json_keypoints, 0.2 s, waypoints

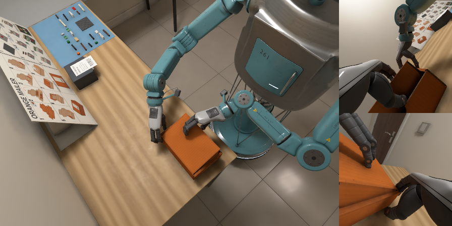R 599 -117 50, 2 28 -96, 81 55 18, 47, tips 15 16 124, 21 78 125, 4 78 125. L 502 -32 95, 52 -7 -85, -80 31 -51, 52, tips 15 -15 124, 21 -83 126, 4 -81 125. Base. Camera 742 183 892, -24 -38 -89, -77 63 -6
{"right": {"points": [597.0, -150.8, 165.4, 571.8, -135.1, 44.4, 625.9, -98.3, 56.3], "thumb": [15.1, 16.4, 124.2], "index": [21.0, 77.8, 125.3], "middle": [4.4, 78.1, 125.2]}, "left": {"points": [439.9, -23.8, 197.2, 473.1, -20.5, 76.4, 530.8, -43.1, 113.2], "thumb": [14.9, -14.8, 123.6], "index": [20.7, -82.9, 125.5], "middle": [4.4, -80.7, 125.3]}, "base": [0.0, 0.0, 0.000]}

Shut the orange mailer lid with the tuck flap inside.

{"right": {"points": [604.8, -157.2, 170.4, 579.9, -141.2, 49.5, 633.3, -104.8, 61.2], "thumb": [15.0, 16.8, 124.2], "index": [21.2, 77.5, 125.1], "middle": [4.3, 78.8, 125.3]}, "left": {"points": [467.5, -29.5, 209.3, 464.8, -21.0, 84.7, 527.9, -43.8, 100.9], "thumb": [15.2, -15.7, 123.9], "index": [21.4, -77.5, 125.6], "middle": [4.4, -80.6, 125.3]}, "base": [0.0, -0.3, 0.000]}
